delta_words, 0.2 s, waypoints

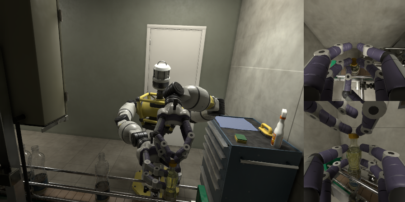R 100 462 570, 44 1 -90, -90 0 -44, 35, tips 29 -31 233, 29 29 233, -29 31 233, -29 -33 233. L 102 350 554, -5 57 -82, -100 2 8, 14, tips 29 20 234, 29 -20 235, -29 -20 233, -29 20 234. Camera 632, 1 25 97, 100 -6 0

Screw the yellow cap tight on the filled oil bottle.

R right 1 down 7 near 2 tipaway 0 close 15t499515494i503478492m503470488r503530489 L left 3 down 35 near 8 tipaway 2 cw 11 tipleft 1t500500500i500500500m500499502r500497500
